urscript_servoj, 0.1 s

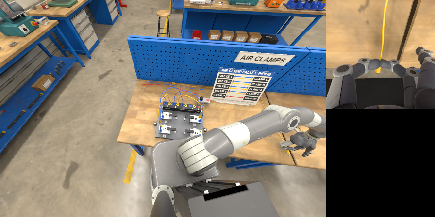R joints 76 81 -39 41 8 78 -11, 12 -748 52, -21 2 -98, -32 -95 5, 0, tips 0 -13 158, 30 94 176, 0 5 161, -30 94 177. Torso joints 875. Base. Camera 7 143 889, 51 -10 -85, -19 -98 0
servoj([1.3299, 1.4192, -0.6848, 0.7160, 0.1327, 1.3569, -0.1887])
rq_move(255)
set_thumb([0.000, -0.013, 0.158])
set_index([0.030, 0.094, 0.176])
set_middle([0.000, 0.005, 0.161])
set_ring([-0.030, 0.094, 0.177])
set_torso([0.875])
set_base([0.000, 0.000, 0.0000])

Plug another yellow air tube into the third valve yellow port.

servoj([1.3227, 1.3985, -0.6856, 0.7384, 0.1297, 1.3576, -0.1951])
rq_move(254)
set_thumb([0.000, -0.001, 0.151])
set_middle([0.000, -0.016, 0.147])
set_base([0.000, 0.000, 0.0001])
